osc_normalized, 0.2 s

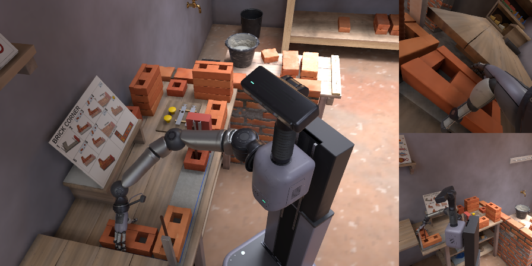R 562 -263 66, -13 16 -98, 71 70 2, 81, tips 13 -28 93, 18 108 92, 3 107 94, -10 108 90. Base. Camera 609 498 1344, -33 -61 -72, -84 53 -7

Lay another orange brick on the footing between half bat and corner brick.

[-0.002, 0.007, 0.104, 0.000, 0.000, 0.000, -1.00, 0.000, 0.000, 0.000, 0.000, 0.000, 0.000, 0.000, 0.000, 0.000, 0.000, 0.000, 0.000, 0.000, 0.000, 0.000]
